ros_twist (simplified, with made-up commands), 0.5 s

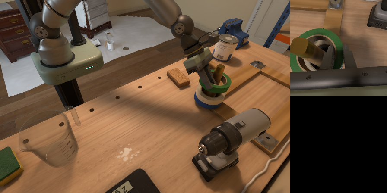R 671 377 131, 69 13 -71, 20 -98 1, 18. Camera 884 -94 519, -55 44 -71, 60 80 3

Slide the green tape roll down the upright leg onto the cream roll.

twist: {linear: {x: -0.001, y: 0.001, z: -0.067}, angular: {x: 0.00, y: -0.01, z: 0.00}}
gripper: {position: 0.001}
